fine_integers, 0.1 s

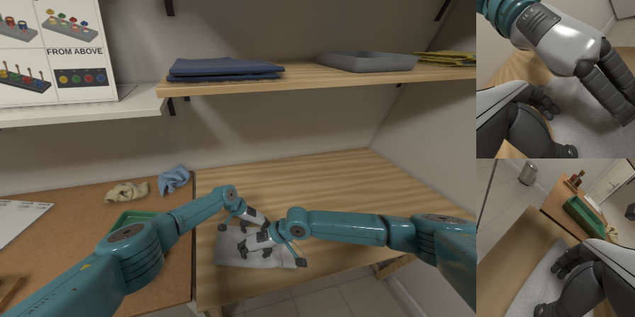R 360 -123 20, 0 3 -100, 24 97 3, 54, tips 15 12 124, 21 81 126, 4 81 126. L 444 -144 21, -1 -2 -100, 25 97 -2, 54, tips 16 -12 124, 21 -81 125, 4 -82 125. Base. Head -12 38. Camera 147 -18 633, 77 -16 -62, -21 -98 0
36032,-12343,1958,3810,31179,451,5393,1489,1222,12420,2131,8107,12551,407,8124,12564,44445,-14421,2050,-3927,-31141,320,5406,1551,-1234,12405,2089,-8109,12493,382,-8171,12499,0,0,0,-2092,6642

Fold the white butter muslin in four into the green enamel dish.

36033,-12344,1758,3808,31178,444,5416,1501,1262,12413,2124,8093,12548,411,8131,12560,44444,-14421,1850,-3926,-31140,322,5412,1556,-1224,12405,2086,-8130,12494,386,-8178,12494,2,0,0,-2118,6643
